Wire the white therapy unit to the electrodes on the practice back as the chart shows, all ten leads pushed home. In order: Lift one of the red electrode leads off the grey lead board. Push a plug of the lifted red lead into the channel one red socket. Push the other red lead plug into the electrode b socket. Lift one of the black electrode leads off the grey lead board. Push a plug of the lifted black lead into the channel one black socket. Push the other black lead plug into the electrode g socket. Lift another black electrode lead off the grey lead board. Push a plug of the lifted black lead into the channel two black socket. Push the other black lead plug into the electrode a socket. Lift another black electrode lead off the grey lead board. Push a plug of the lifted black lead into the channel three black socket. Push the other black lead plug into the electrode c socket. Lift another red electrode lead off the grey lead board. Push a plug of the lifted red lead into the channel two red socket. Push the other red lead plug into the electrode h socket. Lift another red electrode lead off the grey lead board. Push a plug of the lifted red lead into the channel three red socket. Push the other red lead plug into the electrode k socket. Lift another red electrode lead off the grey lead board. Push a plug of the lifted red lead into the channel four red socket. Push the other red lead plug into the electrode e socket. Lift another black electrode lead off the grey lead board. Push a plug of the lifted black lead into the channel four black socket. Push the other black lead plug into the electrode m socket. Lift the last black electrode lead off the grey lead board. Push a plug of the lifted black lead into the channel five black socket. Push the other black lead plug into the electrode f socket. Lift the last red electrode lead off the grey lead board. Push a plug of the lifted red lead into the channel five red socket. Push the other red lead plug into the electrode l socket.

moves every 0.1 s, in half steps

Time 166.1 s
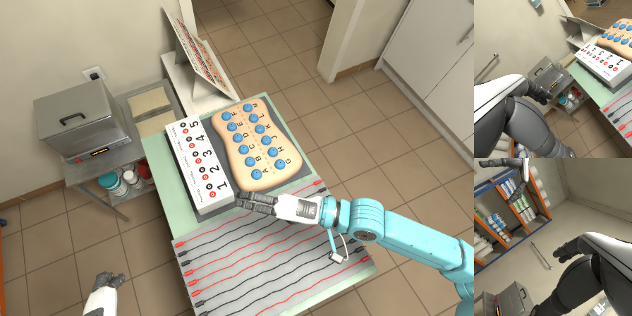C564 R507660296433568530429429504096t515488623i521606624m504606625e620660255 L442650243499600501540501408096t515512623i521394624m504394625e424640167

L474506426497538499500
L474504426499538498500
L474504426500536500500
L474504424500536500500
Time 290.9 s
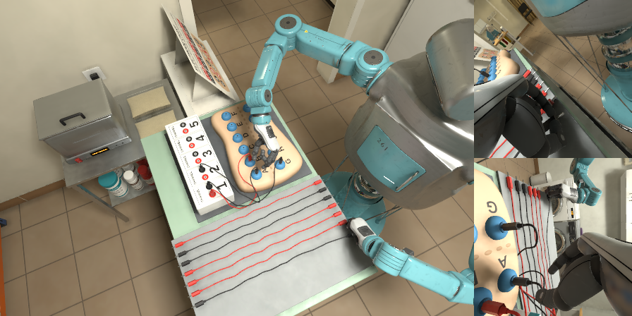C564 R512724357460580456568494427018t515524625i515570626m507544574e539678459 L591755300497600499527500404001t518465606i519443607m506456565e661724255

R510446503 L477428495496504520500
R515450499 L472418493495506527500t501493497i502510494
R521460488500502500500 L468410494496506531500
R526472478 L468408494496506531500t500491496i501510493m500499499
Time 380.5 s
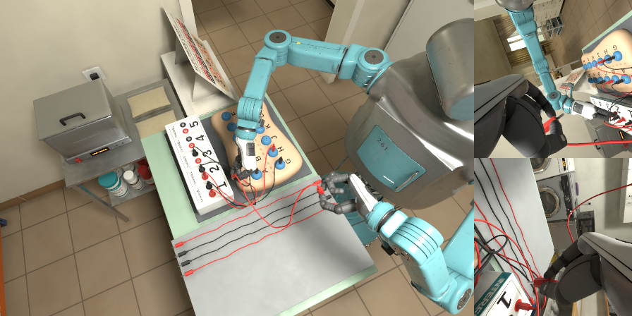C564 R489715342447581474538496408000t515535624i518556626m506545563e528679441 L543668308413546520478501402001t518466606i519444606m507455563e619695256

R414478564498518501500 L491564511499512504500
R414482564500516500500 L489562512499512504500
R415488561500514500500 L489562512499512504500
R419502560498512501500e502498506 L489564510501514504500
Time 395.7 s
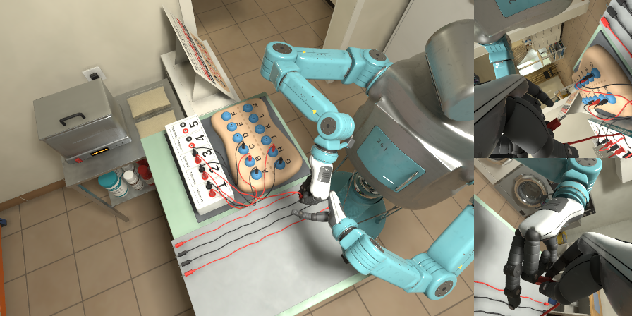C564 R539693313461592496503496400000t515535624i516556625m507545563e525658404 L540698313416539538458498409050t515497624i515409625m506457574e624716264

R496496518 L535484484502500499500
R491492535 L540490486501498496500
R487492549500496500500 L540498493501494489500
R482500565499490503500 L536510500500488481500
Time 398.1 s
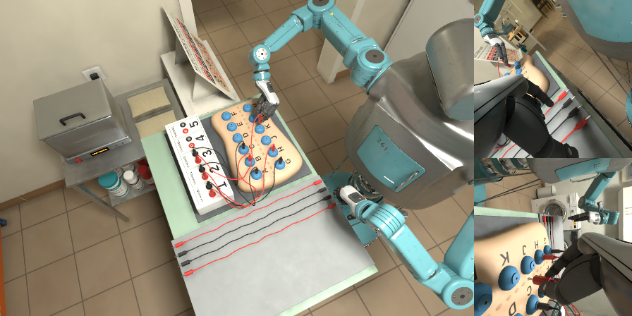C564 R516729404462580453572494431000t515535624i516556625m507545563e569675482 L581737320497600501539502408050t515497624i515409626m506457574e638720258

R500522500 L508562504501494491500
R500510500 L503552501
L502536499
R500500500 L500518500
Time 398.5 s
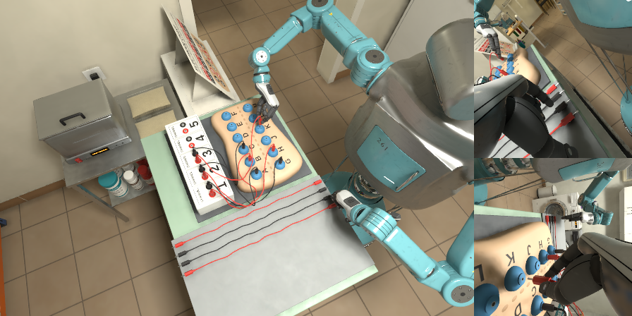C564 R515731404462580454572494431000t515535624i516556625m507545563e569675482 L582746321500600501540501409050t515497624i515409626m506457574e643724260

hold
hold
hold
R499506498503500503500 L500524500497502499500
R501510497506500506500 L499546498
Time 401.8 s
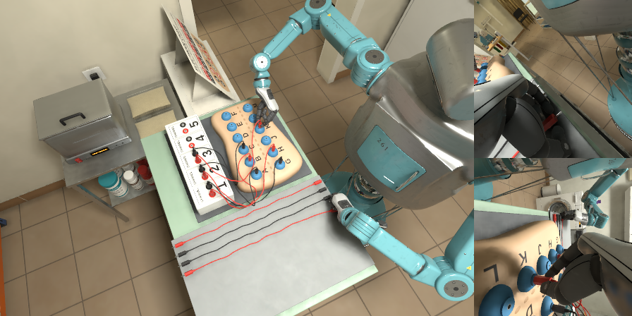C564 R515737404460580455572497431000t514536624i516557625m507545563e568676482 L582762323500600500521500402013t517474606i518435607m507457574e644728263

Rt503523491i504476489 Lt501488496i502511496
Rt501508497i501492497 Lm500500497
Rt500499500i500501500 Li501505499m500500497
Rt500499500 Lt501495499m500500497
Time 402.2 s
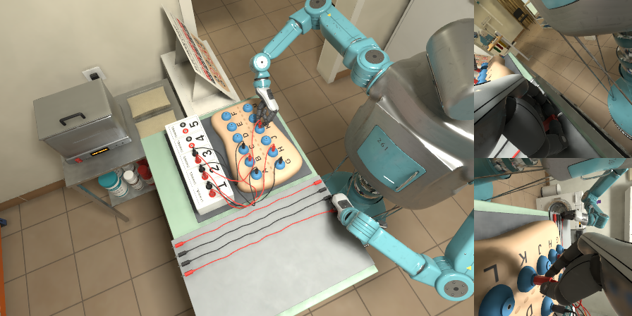C564 R515737404460580455572497431001t514535624i516558626m507545563e568675482 L582762323500600500521500402002t518466604i519441605m507457570e644728263

Rt500498500i500502500 Lt501495499i501506499m500500497
Ri500502500 Lt501493498i501507498m500500497
Rt501495500i499506500m500500502 Li501508498m500500497
Rt501489500i499510499m500499505
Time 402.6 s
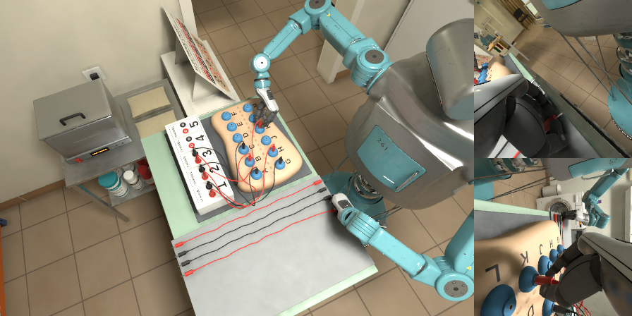C564 R515738404460580455572497431005t514533624i516561626m507545563e567676481 L582762323500600500521500402001t518465605i519442606m507457566e644728263

Rt501491501i499509500m500499504 Lt500492497i501508496m500500497
Rm500499507
hold
Rm500500505 Lm500499499
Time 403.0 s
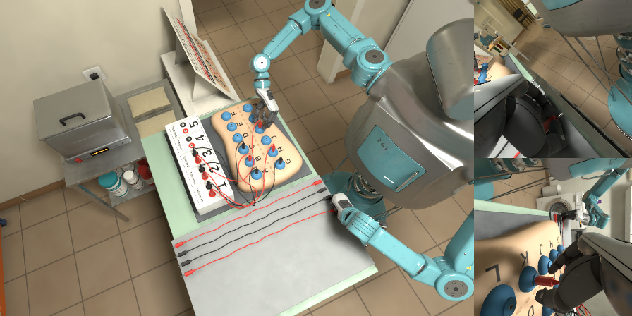C564 R515738404460580455572497431018t515524625i515570626m507543571e567676481 L582761323500600500521500402001t518465605i519442607m507457563e644728263

Rt500501500
R500496500m500500502
R500492500m500500502
R503488501
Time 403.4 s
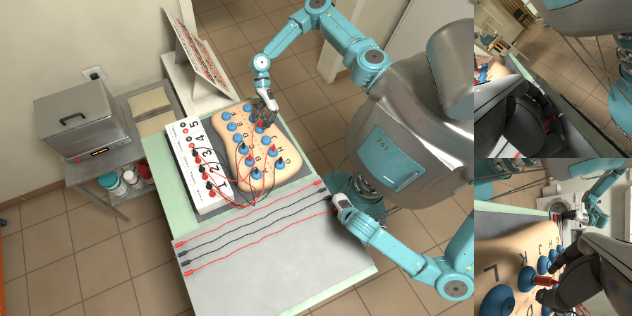C564 R515737404460580455572497431017t515524625i515570626m507543573e568675482 L582761323500600500521500402001t518465605i519442607m507456563e644728263

R503482503
R504474505 L500500500
R504466505 L500494500
R506458506 L500484500
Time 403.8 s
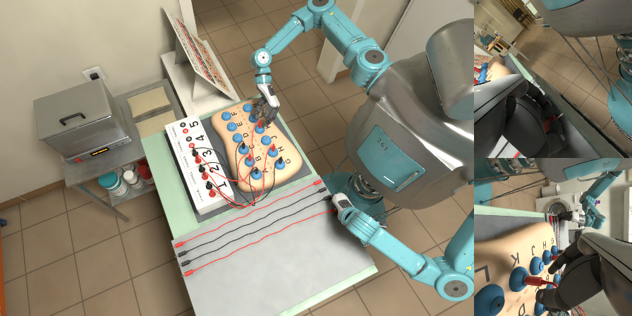C564 R516732405460580455572497431017t515525625i515570626m507543574e570675483 L582761323500600500521500402001t518465606i519443607m507456563e644728263

R507452508 L497472499
R507444508 L491458499498500505500
R508440506 L484446497498502511500
R509446497 L475430496496502520500
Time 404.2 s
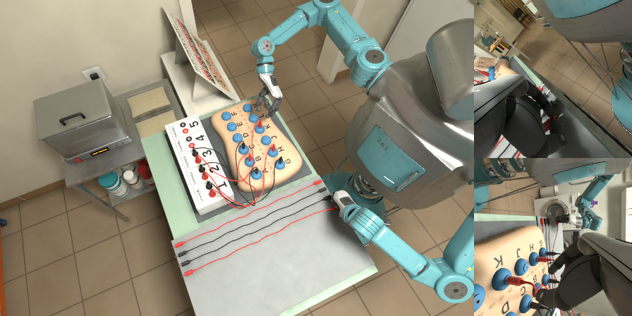C564 R518720407460580455572498431017t515525625i515570626m507543574e574674484 L580753323496600499521500402001t518465606i519443607m507456563e641725261

R511456483500502500500 L468418494497504528500
R514470468 L464410493496504531500
R517484452500504500500 L461410492496506531500
R519496438500506500500 L463408490496506531500
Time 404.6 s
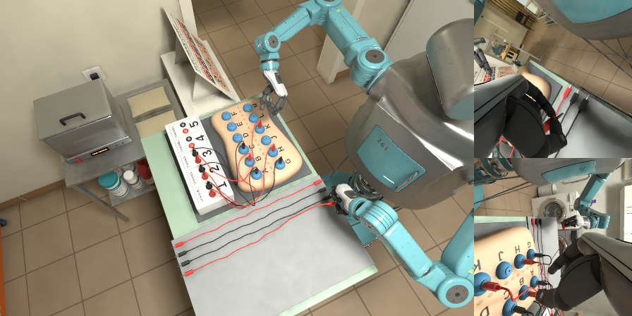C564 R521713401459580457571498429017t515525625i515570626m507543574e573673484 L572734321474597496518501402001t518465606i519443607m507456563e635719259

R520504430500506500500 L466404488496504531500
R519506428500504500500 L470400487495504529500
R517506426498504501500 L474398486495504529500
R515506427498506501500 L474398486497504528500
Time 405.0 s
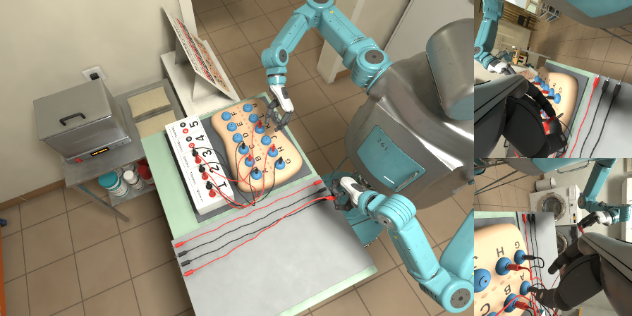C564 R524714385457580458568498426017t515525625i515570626m507543574e565673480 L565712318454588495514501401001t518465606i519443607m507456563e628710256

R517506426500506500500 L473396484497504528500e471456495
R516506425500506500500 L473396484497504527500
R516506423500506500500 L473398484495504527500
R516508423500506500500 L473398484495504529500
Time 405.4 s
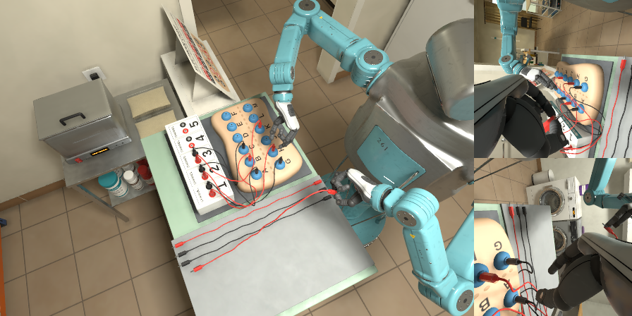C564 R528715369455580461564499423017t515525625i515570626m507543574e552674473 L558690315437577494511501401001t518465606i519443607m507456563e622699255

R519506421500506500500 L473398484497504528500
R521506421500506500500e437508439 L473398484497504528500
R521506421498506501500 L474398486495504529500
R526506421499506503500 L478402486496502525500
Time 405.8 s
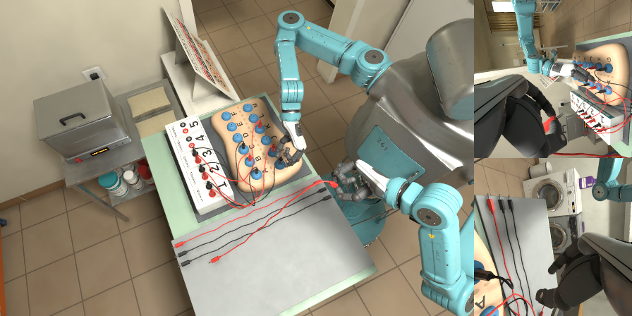C564 R532717352453580463561499421017t515525625i515570626m507543574e539676459 L552667312422562494507500400001t518465606i519443607m507456563e618689255

R531506424500506500500 L482408489498502520500
R531506426500506500500 L489420493498502513500
R529508426500506500500 L494430496
R527510431500506500500 L495442498
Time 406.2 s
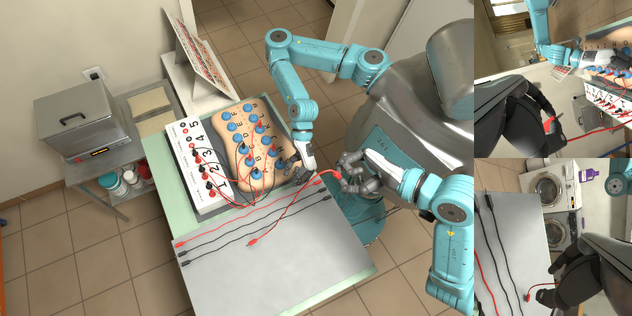C564 R538718336451580465558499418017t515525625i515570626m507543574e528680441 L549649310416554495506499400001t518465606i519443607m507456563e614677256

R523512439e476510424 L490452497
R518516449501502502500 L488462496
R513520457501502502500 L485470494
R508524463 L483472493
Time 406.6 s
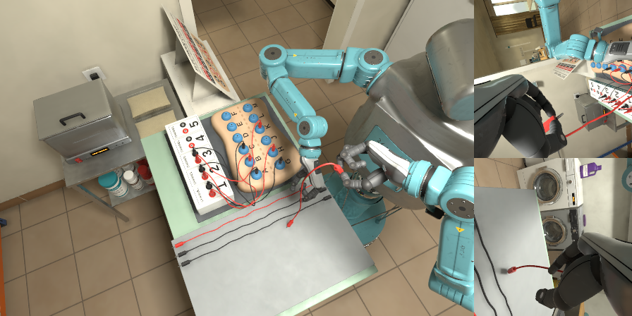C564 R542722325450580467556500417017t515525625i515570626m507543574e524682426 L547640309416554495506500400001t518465606i519443607m507456563e612670258

R503526467 L483474493
R500530468 L487472494
R497530467 L490470495
R497528467 L494468496
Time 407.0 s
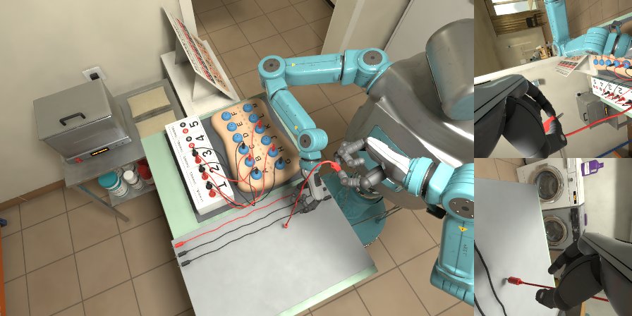C564 R542728317450580467555500417017t515525625i515570626m507543574e524687418 L544634308416554495506500400001t518465606i519443607m507456563e611665260

R497526467 L497470499
R497524472 L500478500
R496520476 L500484500e503484501
R496514482 L500492500e504490499
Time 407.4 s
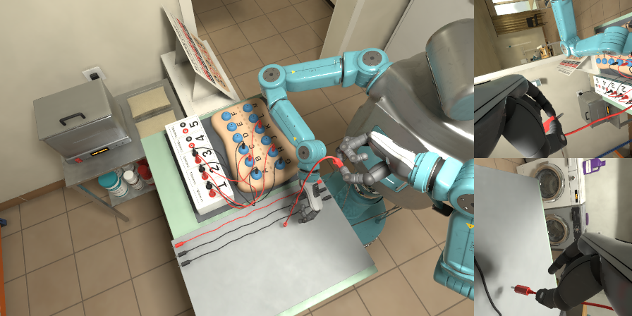C564 R541733311450580467555500417017t515525625i515570626m507543574e524690413 L544629308416554495506500400001t518465606i519443607m507456563e611660261

R499508490 Le505498496
R501504496 L500500500501500502500
hold
hold
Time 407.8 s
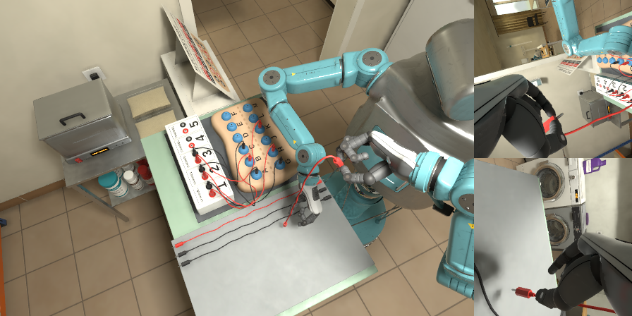C564 R541734310450580467556500417017t515525625i515570626m507543574e524691411 L543629308416553495506500400001t518465606i519443607m507456563e611660261

hold
hold
hold
hold
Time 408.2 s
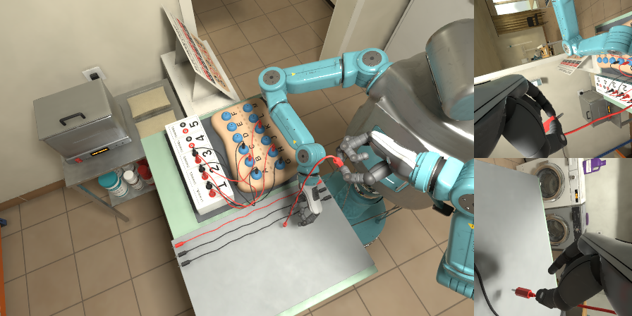C564 R541734310450580467556500417017t515525625i515570626m507543574e524691411 L543629308416553495506500400001t518465606i519443607m507456563e611660261

hold
R498500501
R487502505499496498500
R477506506501494496500
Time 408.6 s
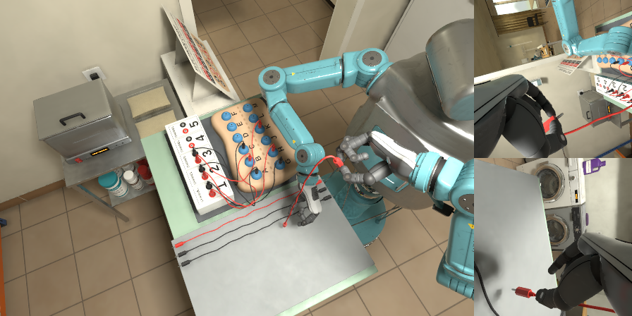C564 R540734310451580466556500417017t515525625i515570626m507543574e524690412 L544629308416553495506500400001t518465606i519443607m507456563e611660261

R475516502501494496500
R479528495
R484536491
R488536489
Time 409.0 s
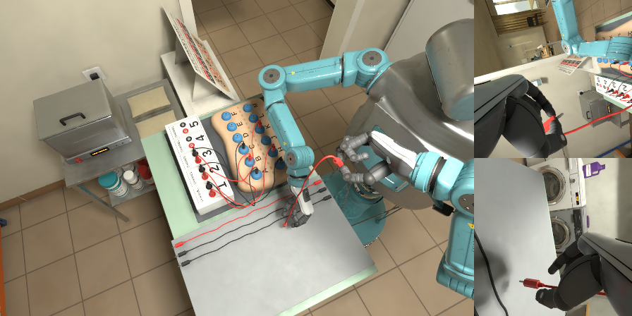C564 R535740309453581465559499419017t515525625i515570626m507543574e524691413 L543629308416553495506500400001t518465606i519443607m507456563e611660261

R489532491 Lt501493497i502509495m500499500
R492526494
R495516498
hold
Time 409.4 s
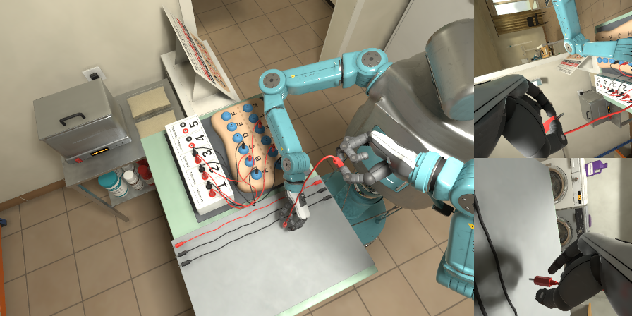C564 R533745308453581465559499419017t515525625i515570626m507543574e525694412 L543629308416553495506500400002t518466606i519443607m507455563e611660261

hold
hold
hold
R499500498498502501500t500506500i500494500
R499500498496504501500
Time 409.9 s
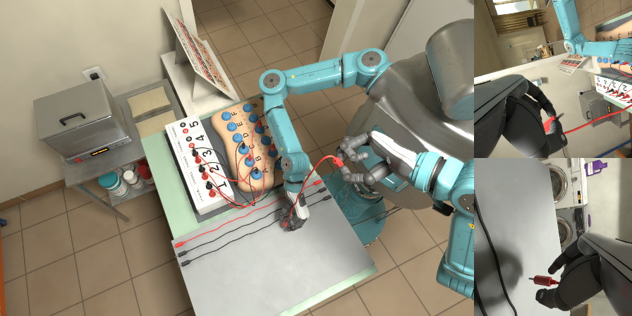C564 R533745308453581465558499419016t515525625i515569626m507543574e525694412 L543629308416553495506500400002t518466606i519443607m507455563e611660261

R501502497i500494500
Rt500505500i500493500
Rt500505500i500494500
Rt500505500i501493500
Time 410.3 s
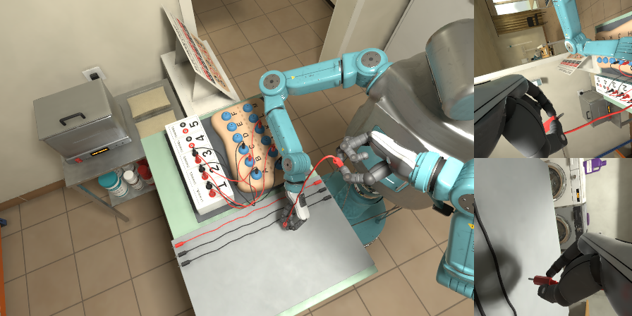C564 R533745307452580465557498418005t515532625i515561626m507543574e525696412 L543629308416553495506500400002t518466606i519443607m507455563e611660261

Rt500505500
Rt500505498i501493498m500500499
Rt501511496i502488495m500500497
Rt501512496i502487495
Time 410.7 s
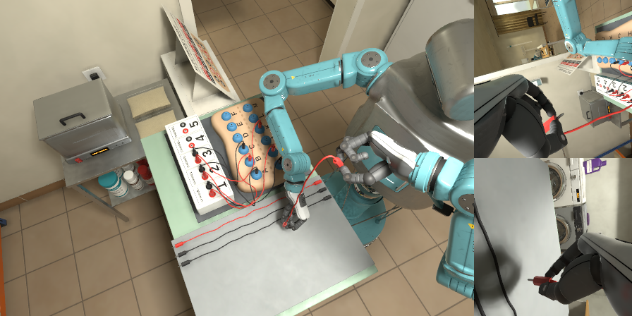C564 R533745307452580465557498418001t515534624i516557626m507543573e525696412 L543629308416553495506500400002t518466606i519443607m507455563e611660261

Rt502511496i502490496m500500497
R500496500t502516494i503485494m500500497 Lt500491496i501510494
R499486504t503521492i504480492m500500497 Lt501490496i502511493
R496472508i503479491m500500497 Lt501489495i503512493
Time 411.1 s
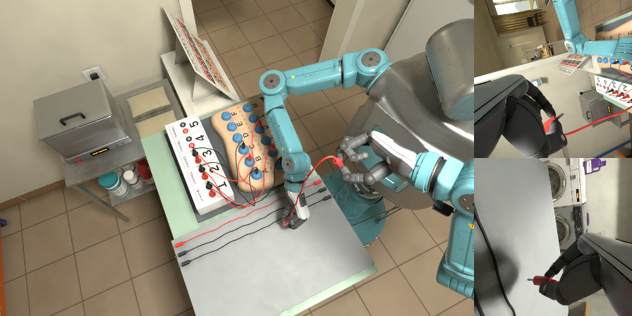C564 R533744308452580465557498418000t515535624i517557625m507544570e525695413 L543629308416553495506500400002t518466606i519443607m507455563e611660261

R492450513m500500497 L499506503
R488432521t503521492m500500497e491450522 L497514503500502500500
R477430531500502500500 L496524506501506502500
R461440541t505520492m500500497 L494532506501508502500
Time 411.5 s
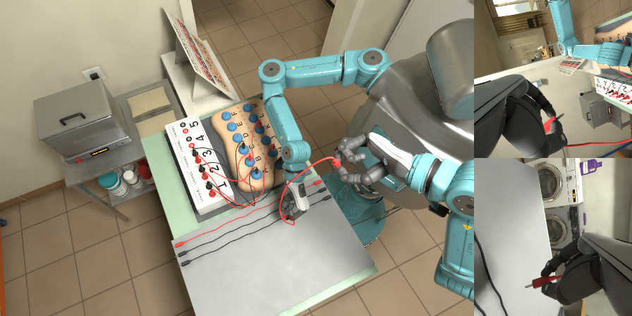C564 R531732312452580465557498418000t512537623i524555625m507544566e524686418 L543632308415553496504500400002t518466606i519443607m507455563e611663261

R441456554500504500500 L491546510499510503500
R423468565498506501500 L487556511499514504500
R417476571497506499500t506519493i496480490m500501498 L486560513501514504500
R415478572499506498500 L486562513501514504500
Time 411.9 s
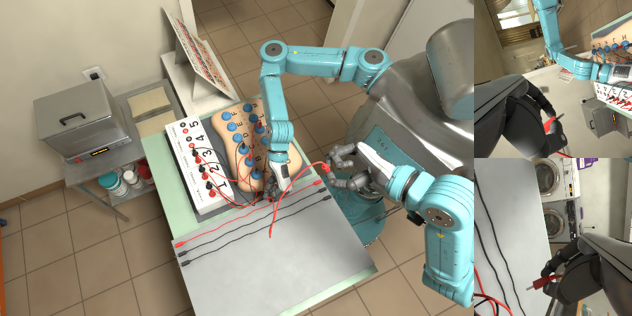C564 R516724325451580465554497416000t510538623i523555626m507544564e525680433 L540643311414551504496500400002t518466606i519443607m507455563e610673260

R413478572499506498500 L486564513501516504500
R415478572498506501500 L486564513502516506500
R415480572498506501500 L486564513499514504500
R415480572500506500500 L486562513499514504500
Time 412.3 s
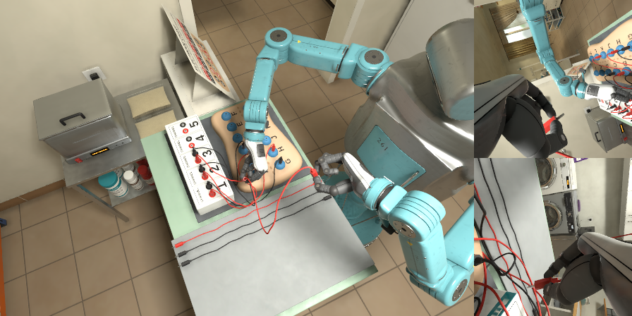C564 R498719341450580467550495414000t509537623i518556625m507545563e530679444 L537656314413547514485500401002t518466606i519444607m507455563e611686261

R415480572499506498500e514492529 L486562513501516504500
R414480570497508499500e512494523 L484564514502516506500
R414478570498508501500e507496514 L484564514500514506500e509544507
R415480572500506500500e503498508 L486564513499514504500e514532497
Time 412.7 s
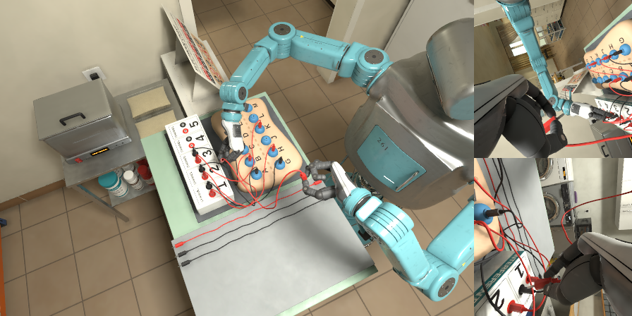C564 R479715356449580468546494411000t509537623i518556625m507545563e532678449 L534670318413544524474500404002t518466606i519444607m507455563e612696263

R415480572500506500500e499498498 L485564512501514504500e513530500
R416486569500506500500e494500489 L486564513501516504500
R420500568500504500500e492504482 L486564515501516504500
R424514567500504500500e487508475 L486562513499514504500
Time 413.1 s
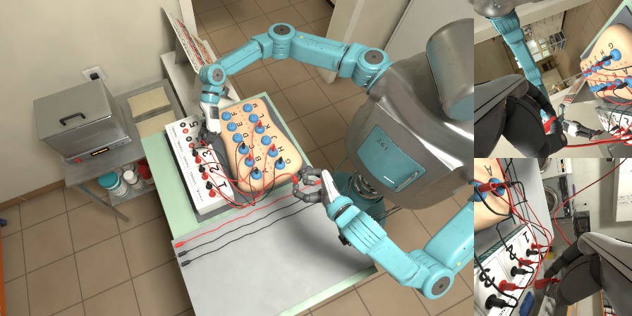C564 R462712372448580469543493410000t509537623i518556625m507545563e531678447 L531683321415541534463500407002t518466606i519444607m507455563e614703265

R435532556e485514469 L485560512499514504500
R447544544e486518467 L485558512501514504500
R467552528e491518475 L489550512501512504500
R484550514e495518485 L493540509499508504500
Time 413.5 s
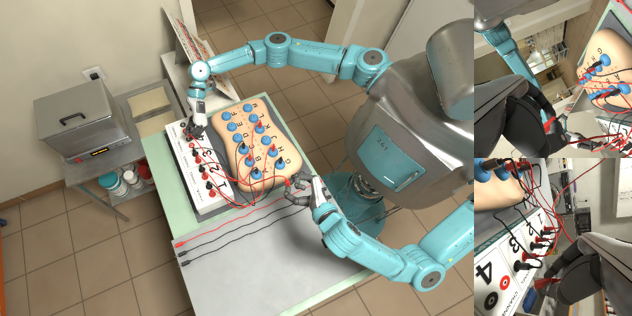C564 R450720381448580469542493410000t509537623i518556625m507545563e528681441 L528695324418538542454499411002t518466606i519444607m507455563e614709269

R495538504e497514492 L494526506
R499526503 L495518504500504500500
hold
R500504500
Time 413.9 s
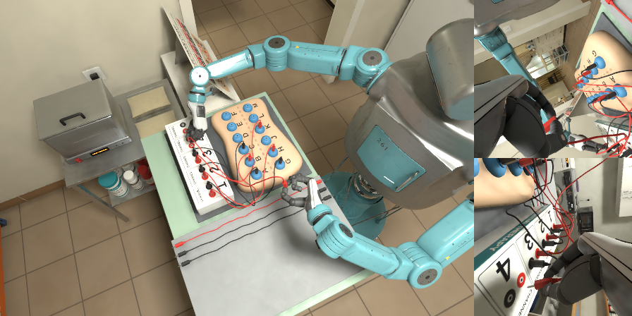C564 R450727382448580470542493409000t509537623i518556625m507545563e528684440 L527699325419537545451498413002t518466606i519444607m507455563e613711270

hold
hold
R500490500
R500476500
R500454500
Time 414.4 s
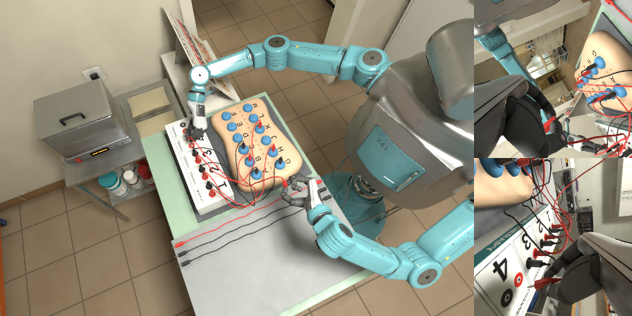C564 R450724382448580470542493409000t509537623i518556625m507545563e528683440 L527699325419537545451498413002t518466606i519444607m507455563e613711270

R500436500
R500426500
R502424499
R511432490
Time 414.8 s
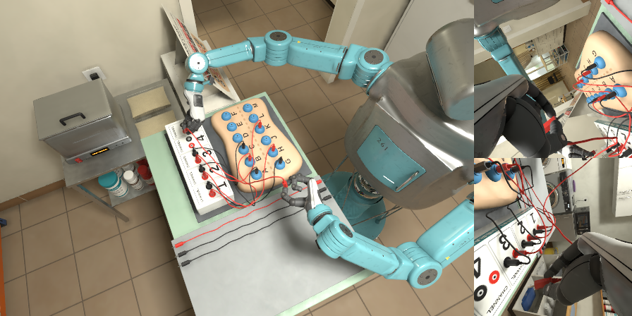C564 R450710382448580470542493409000t509537623i518556625m507545563e528677440 L527699325419537545451498413002t518466606i519444607m507455563e613711270

R526446478500498500500e505476515
R548466460e512482530
R565484444500496500500
R576496433
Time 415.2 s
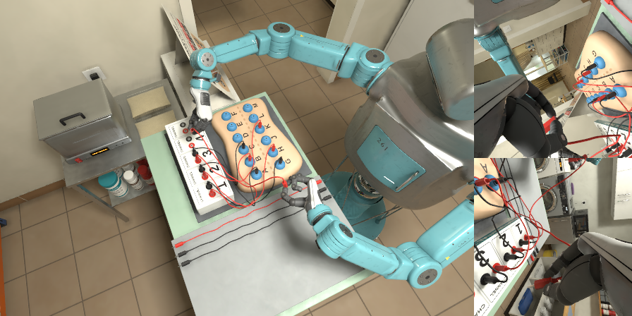C564 R459702374448580470543494410000t509537623i518556625m507545563e530674446 L527699325419537545451498413002t518466606i519444607m507455563e613711270

R581498429501494502500 L500500500
R585500428503494501500
R585500428
R583500429500496500500e499490498 L501494497500498500500
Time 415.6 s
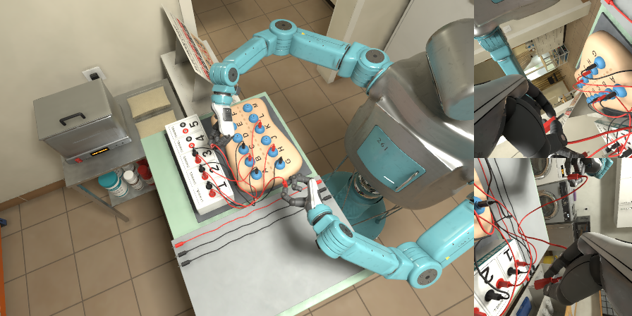C564 R477701359448580469545496411000t509537623i518556625m507545563e532674448 L527699325419537545451498413002t518466606i519444607m507455563e613711270

R583500429500494500500 L503488497500496500500
R583500427502494499500 L507476495500494500500
R585500426502494499500 L508466493501492497500
R583500429 L511454490501490496500
